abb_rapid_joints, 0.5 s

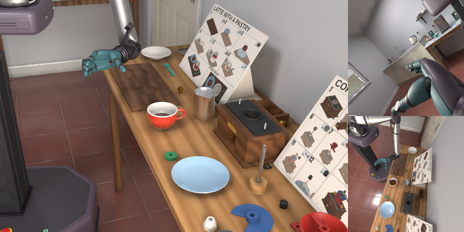R joints -33 86 -28 96 -30 79 -124, 353 -174 957, 15 -99 -6, -97 -16 20, 96, tips 15 -12 123, 21 106 124, 4 106 125, -13 107 122, -28 104 102. Torso joints 806. Base. Camera 463 -1392 1488, 8 86 -50, 100 -8 3
MoveAbsJ [-33.2,86.5,-27.7,95.7,-29.8,78.5,-124.4], vmax, fine, tool0;
g_MoveTo 96.0;
Set_thumb [14.9,-12.0,123.1];
Set_index [21.1,105.6,124.2];
Set_middle [3.9,106.3,125.3];
Set_ring [-12.6,106.7,121.6];
Set_little [-28.1,104.4,102.2];
Set_torso [806.2];
Set_base [0.0,0.0,0.0];

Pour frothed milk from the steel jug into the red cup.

MoveAbsJ [-30.5,72.1,-32.4,95.4,-21.9,62.2,-112.6], vmax, fine, tool0;
Set_middle [3.9,105.3,125.3];
Set_torso [805.3];
